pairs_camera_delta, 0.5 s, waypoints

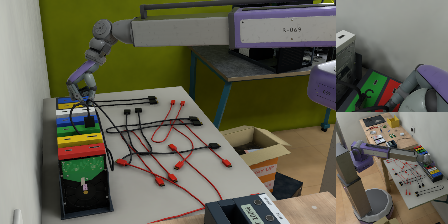R -247 -20 1163, 21 97 10, -95 23 -19, 0, tips 16 38 122, 18 48 119, 6 35 83, -8 30 75, -17 31 66. Base. Camera 604, 2 -90 -43

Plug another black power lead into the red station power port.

position x=+3 y=+8 z=+3 rotation rx=+0.0 ry=-0.1 rz=+0.1 thumb thumb_x=-1 thumb_y=+8 thumb_z=+0 index index_x=-1 index_y=+4 index_z=+1 middle middle_x=+0 middle_y=-2 middle_z=-6 ring ring_x=+0 ring_y=-2 ring_z=-6 little little_x=+1 little_y=-1 little_z=-7 | base forward=+0 left=+0 turn_left=+0.0
